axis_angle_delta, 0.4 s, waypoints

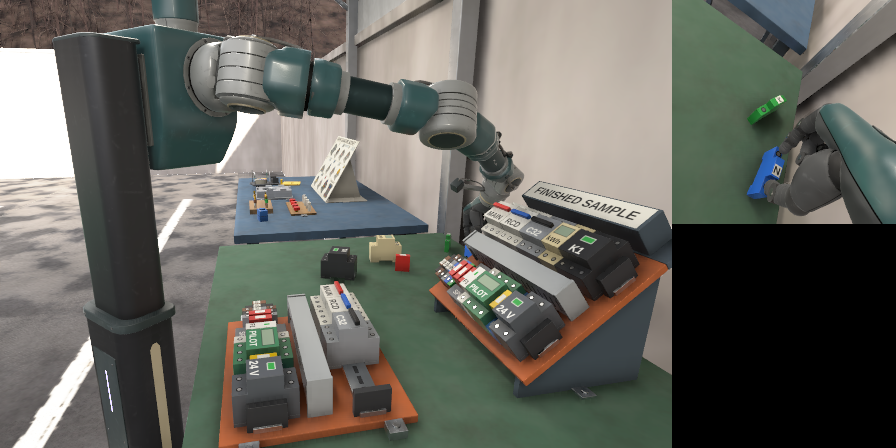R 652 -378 53, 0 0 -100, 78 62 0, 20, tips 15 23 124, 15 71 126, 6 44 74, -10 40 66, -22 39 60. Base. Camera -429 -677 390, 79 55 -27, 57 -82 0

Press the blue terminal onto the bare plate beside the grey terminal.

position: -0.2 -0.1 -0.3; gripper: 0.9; thumb: 0.0 0.6 0.0; index: 0.0 -1.1 0.0; middle: 0.0 0.0 0.0; ring: 0.0 0.0 0.0; little: 0.0 0.1 -0.1
base: 0.0 0.0 0.0
